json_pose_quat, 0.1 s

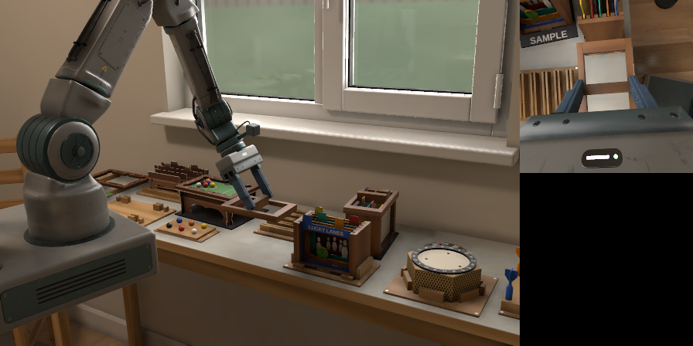R 493 -42 132, 15 -50 -85, -96 -27 0, 68. Base. Camera -315 -993 578, 62 73 -29, 75 -66 -3
{"arm": {"position": [0.493, -0.042, 0.132], "rotation": [0.163, 0.767, -0.580, 0.219], "gripper": 0.068}, "base": [0.000, 0.000, 0.000]}

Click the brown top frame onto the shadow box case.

{"arm": {"position": [0.504, -0.079, 0.166], "rotation": [0.164, 0.767, -0.580, 0.219], "gripper": 0.050}}
